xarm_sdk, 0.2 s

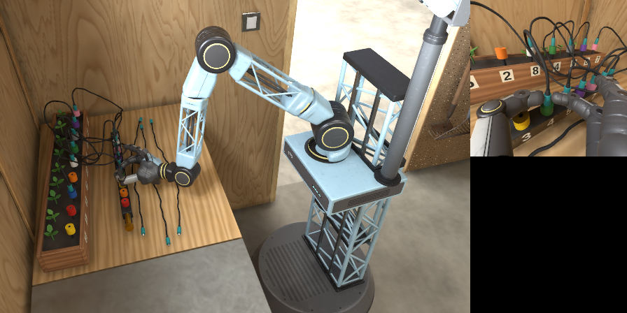R 784 -257 953, 79 -58 -19, -59 -80 0, 11, tips 0 -19 157, 30 94 176, 0 15 160, -30 94 176. Base. Camera 822 1015 2073, -28 -70 -66, -93 36 2
arm.set_servo_cartesian([784.0, -257.5, 953.4, -179.1, -79.2, -37.4])
arm.set_gripper_position(62)
arm.move_thumb(0.0, -19.4, 156.9)
arm.move_index(30.3, 94.0, 176.1)
arm.move_middle(0.0, 15.0, 160.1)
arm.move_ring(-30.3, 93.9, 176.4)
base.move(0.0, 0.0, 0.0)

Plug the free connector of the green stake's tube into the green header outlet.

arm.set_servo_cartesian([783.9, -257.5, 952.5, -179.0, -79.1, -37.4])
arm.set_gripper_position(134)
arm.move_thumb(0.0, -25.3, 157.2)
arm.move_index(30.3, 113.7, 165.8)
arm.move_middle(0.0, 21.7, 159.5)
arm.move_ring(-30.3, 111.6, 167.1)
